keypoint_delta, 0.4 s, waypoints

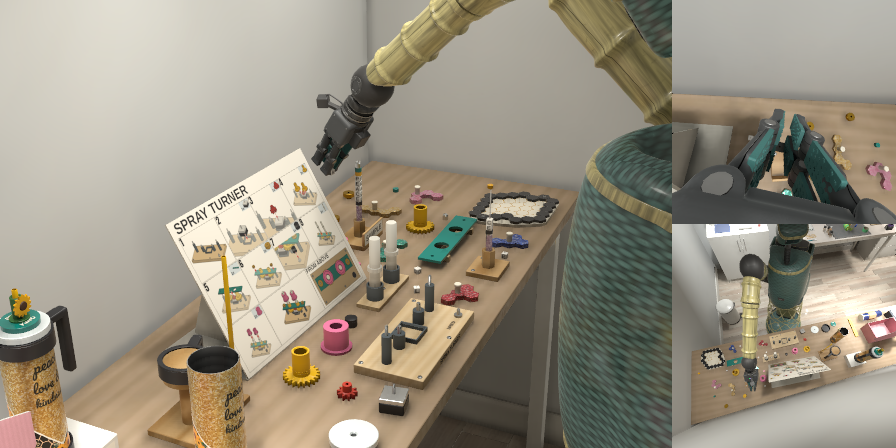R -39 725 1923, -42 82 39, 67 -1 75, 11. Base. Camera 926, -1 41 91, 100 3 0

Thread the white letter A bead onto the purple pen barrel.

R594480466501500495483500481 B500500500
